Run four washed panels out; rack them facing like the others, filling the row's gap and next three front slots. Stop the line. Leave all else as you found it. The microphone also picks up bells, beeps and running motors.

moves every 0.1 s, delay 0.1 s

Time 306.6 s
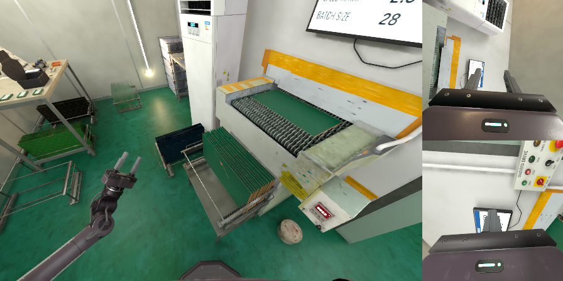C545 R676494324577495564513599491000e631553226 L419615341541451577450417473052e388604222 E498544

R499522499e500521499 L499523499e502523501
R499525498e500522496 L499526499e503524502
R499522498e500521498 L499522499e502522501
R498519499e500519501 L500519498e501521501
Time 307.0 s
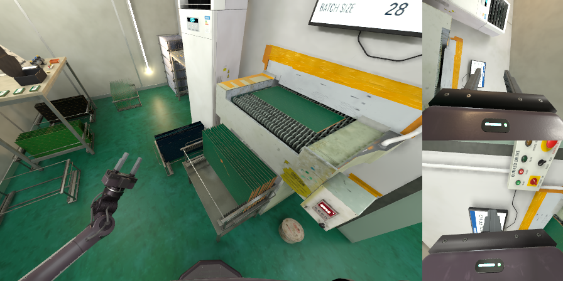C545 R676496324577495564513599491000e631554225 L419616342541451577451417473052e389604223 E498544

R498518499e500519501 L500519499e500520501
R499519499e500520501 L499521499e500521501
R499519498e500521501 L499521499e500521501
R499518498e500520502 L499519499e500520500
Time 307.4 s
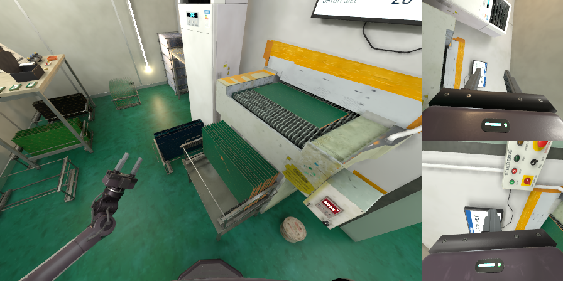C545 R676496325577495564513599491000e631554225 L419616342541451577450417473052e389605223 E498544

R499518499e500519501 L499518499e500520500
R499519499e500519501 L500519499e500520501
R499519499e500520501 L500520499e500520501
R499518498e500520501 L499518499e500520500
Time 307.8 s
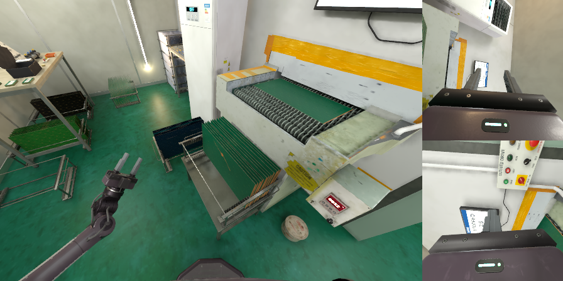C545 R676496325577495564513599491000e631554225 L419616342541451577450417473052e389604223 E498544

R499518498e500520501 L499519499e500520500
R499519498e500520501 L499520499e500521501
R499520499e500520501 L499520499e500521501
R499518499e500520502 L499518499e500520500
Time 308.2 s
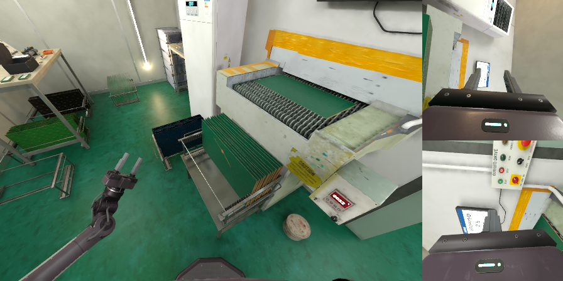C545 R676496324577495564513599491000e631554225 L419616342541451577450417473052e389604223 E498544

R499514499e500518504 L500515499e498518500
R499509499e500514505 L500510499e497513500
hold
R499500498
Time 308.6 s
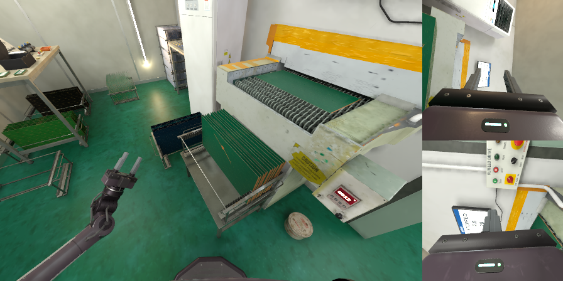C545 R676494325577495564513599491000e631553226 L419615342541451577450417473052e388603222 E498544

hold
R499500498
hold
B501499500
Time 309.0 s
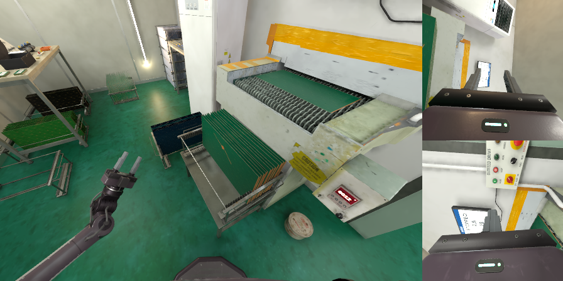C545 R676494325577495564513599491000e631553226 L419614342541451577450417473052e388603222 E498544

B503494500
B509485501
B515473501
L503500501 B521462500
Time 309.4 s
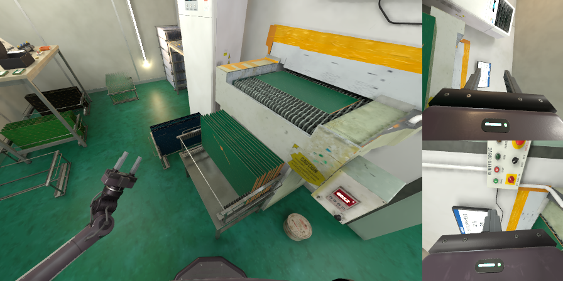C544 R676493325577495564514599492000e632553227 L420615342540450577450418473052e389604223 E498544

B526454500
B529449500
B530447500
B529448500
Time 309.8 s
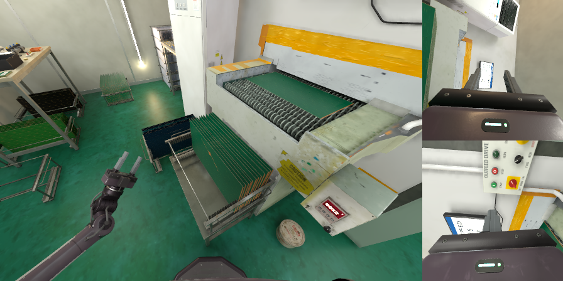C545 R676495325577495564513599491000e628553225 L419615342541451577450417473052e385604221 E498544

B527451501
B524457501
B519465500
B513476500
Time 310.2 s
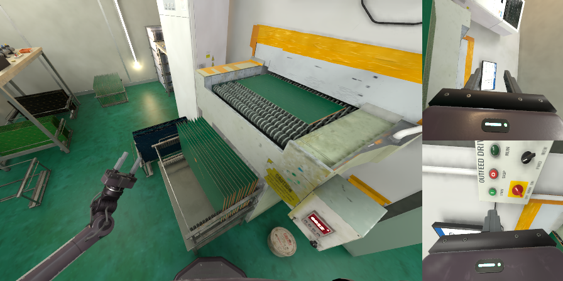C545 R676495324577495564513599491000e628553225 L419614341541451577451417473052e385603221 E498544

B507487500
hold
hold
hold
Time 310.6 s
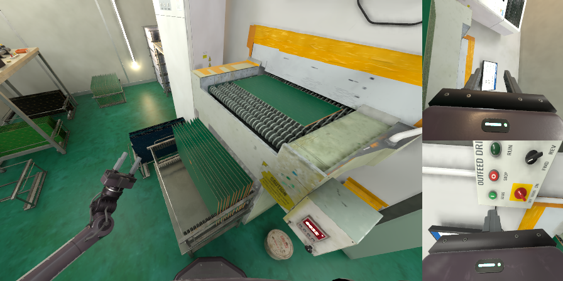C545 R676494324577495564513599491000e630553226 L418615341541451577450417473052e387603222 E498544

hold
hold
hold
hold
